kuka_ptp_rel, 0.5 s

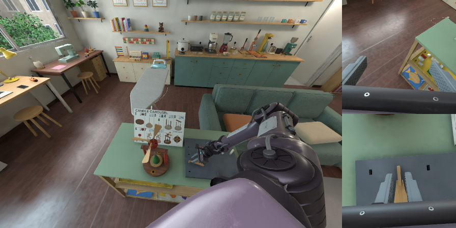R joints 54 73 -125 84 4 15 -127, 348 -385 71, 31 39 -87, 78 -62 0, 20. L joints -1 113 -111 141 74 1 -112, 239 397 347, 83 -2 -56, 7 -99 13, 110. Torso joints 916. Base. Head -34 43. Camera 136 -32 873, 60 -42 -69, -56 -83 1

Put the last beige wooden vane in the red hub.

R: PTP_REL {A1 -4.32, A2 -6.51, A3 1.31, A4 -6.37, A5 3.11, A6 0.12, A7 3.01}
L: PTP_REL {A1 -0.05, A2 -0.08, A3 -0.19, A4 0.00, A5 0.23, A6 0.14, A7 -0.12}
